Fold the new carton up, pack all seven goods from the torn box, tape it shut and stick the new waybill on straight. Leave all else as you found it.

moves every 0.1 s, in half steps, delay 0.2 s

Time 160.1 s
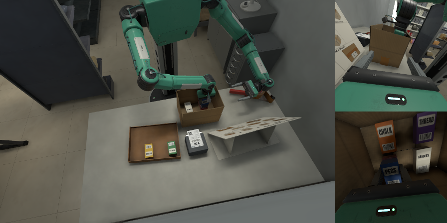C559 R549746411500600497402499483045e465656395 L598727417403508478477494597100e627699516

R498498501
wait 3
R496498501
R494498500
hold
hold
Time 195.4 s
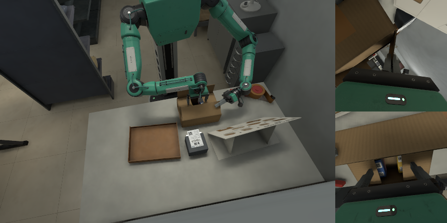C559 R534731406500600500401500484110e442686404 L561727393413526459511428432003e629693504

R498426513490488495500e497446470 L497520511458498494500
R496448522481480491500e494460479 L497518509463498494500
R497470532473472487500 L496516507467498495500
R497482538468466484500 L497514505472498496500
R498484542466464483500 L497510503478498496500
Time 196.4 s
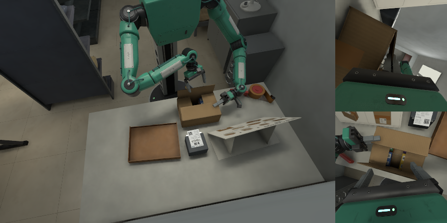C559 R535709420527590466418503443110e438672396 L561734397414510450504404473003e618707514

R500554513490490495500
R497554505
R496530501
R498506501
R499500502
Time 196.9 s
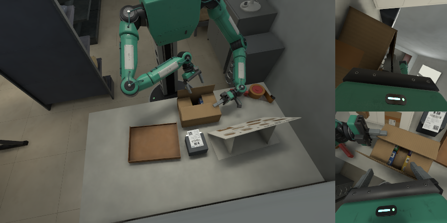C559 R535718424537584459426500433110e435676398 L561734397414510450504404474003e618707514

hold
R500504494
R504512480
R507514469
R506506465
R506500463
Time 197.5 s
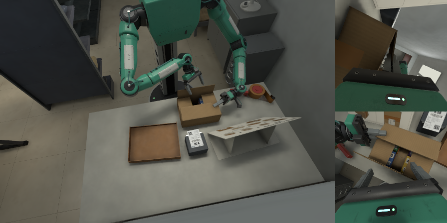C559 R535720422537584459426500433110e434676398 L561734397414510450504404474003e618707514

R503500462
R503504462
R505508461498502499500 L496500501498500501500
R505512461492502494500 L497500503
R505518459486502487500
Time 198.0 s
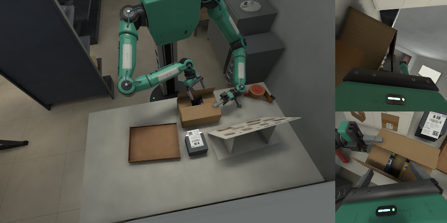C559 R537721413537584460426500432110e432674397 L561734396415510449504404474003e618707514

R502522464483502484500
R500522471480502483500
R500524479481504485500
R497524484481504487500
R499522488485502490500 L497500503500502500511
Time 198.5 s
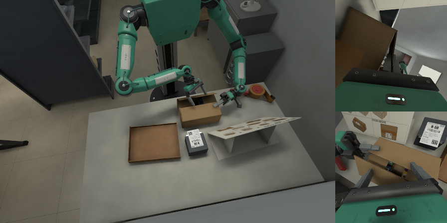C559 R539725405545576453427501432110e426677399 L561734396415510449504403474003e618707514

R498518492488502495500
R497512497493502498500 L502500508
R497512497496500499500 L517500514
R497512497496500499500 L534498523
R497514497 L553498532
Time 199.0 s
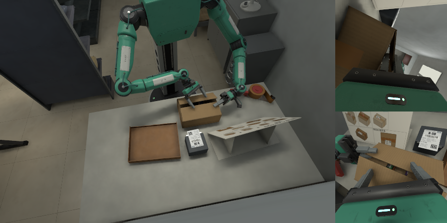C559 R539729402552564444426501433110e423681402 L561733397414510449504403474013e618707514

R498514499496502499500 L563492538
R498516499495502497500 L568490540
R498520499493502496500 L554492534
R498522499492502494500 L528494517
R498524499492500494500
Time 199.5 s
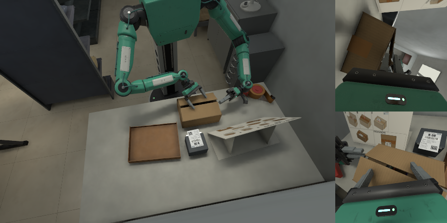C559 R539730401555560441426501432110e422683404 L574733405414510449504403474014e624703522

R498522499
R496524499
R497528503502502501500
R497528503
R497520503
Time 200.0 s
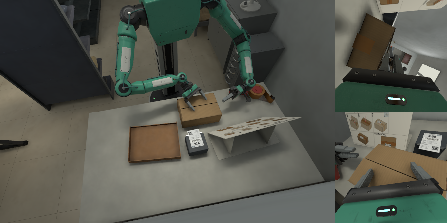C559 R539734400557553438426500432110e421687406 L578732407414510450504403474014e625702524

hold
hold
hold
hold
Re497508505
Re488528524
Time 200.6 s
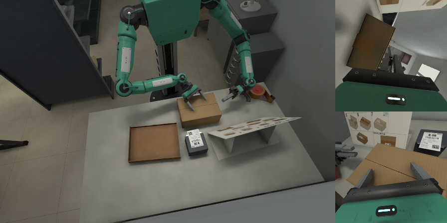C559 R539735401557552437426500433110e421688407 L578732407414510450504403474014e625702524

R496518501e480550544
Re477562557
Re481564562
Re484560567
R496516501e487558569
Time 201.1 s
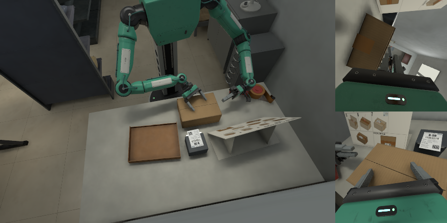C559 R540736400557553437426500433110e418696414 L578732407414510450504403474014e625702524

Re492556571
Re497556574
Re502552577
Re504550578
R496516501e508544577
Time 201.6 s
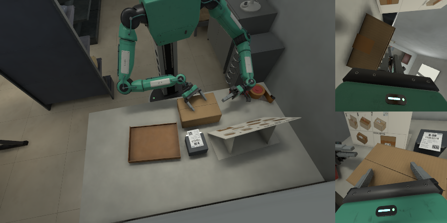C559 R539736400557553437426500433110e415710431 L578732407414510450504403474014e625702524

Re507528550
R496516501
hold
hold
hold
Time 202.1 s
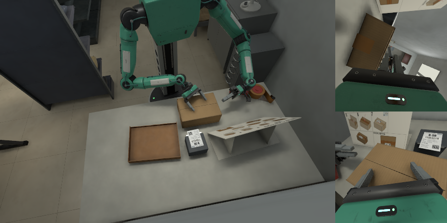C559 R539736401557553437426500433110e416719445 L578732407414510450504403474014e625702524

L512452507515486516500
L527408513531472533540
L535398519537466539540
L532416518539466541534
L532434516542468542500
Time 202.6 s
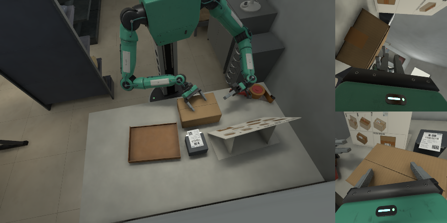C559 R539736400557553437426500433110e416719445 L581723408419506442518408465026e628698530

L531448514542468542500
L531460514541470540500
L529472514541470540500
L530482516542468538500
L530492516542468538500
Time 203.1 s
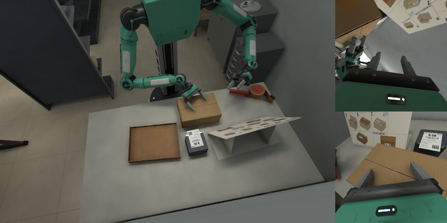C559 R539736401557553437426500433110e416719445 L589707412437505422560439448060e637685544

L530500516542468538500
L527508515542468536500
L527514515543466533500
L527518515543464533500
L528524517545464533500
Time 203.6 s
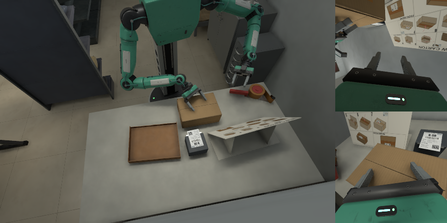C559 R539736401557553437426500433110e416719445 L597705416458519411588484455060e644670551

L528528519545462531500
L528530519541460527500
L527534521541460525500
L525536522543460525500
L525538522543458525500
